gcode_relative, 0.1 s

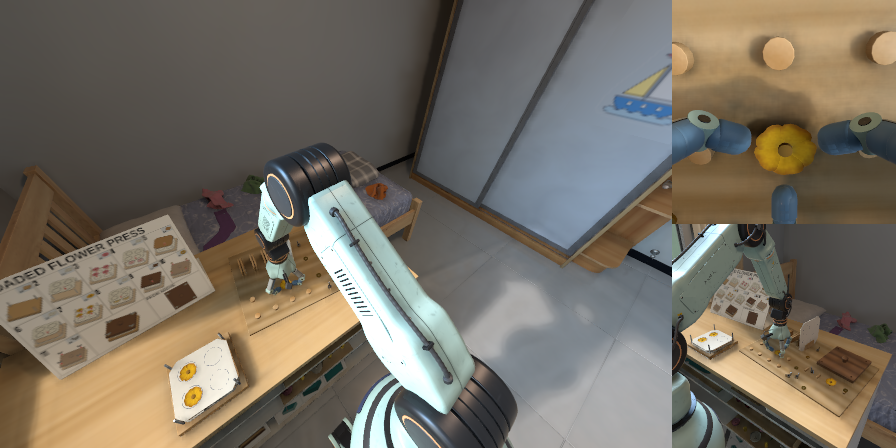R 500 35 21, -1 0 -100, 65 76 -1, 48, tips 0 -32 133, 28 16 132, -27 16 132. Base. Camera 37 161 751, 57 -43 -70, -60 -80 0

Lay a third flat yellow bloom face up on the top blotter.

G91 G1 X0.5 Y0.0 Z-0.9 A0.0 B0.0 C0.0 S47.6
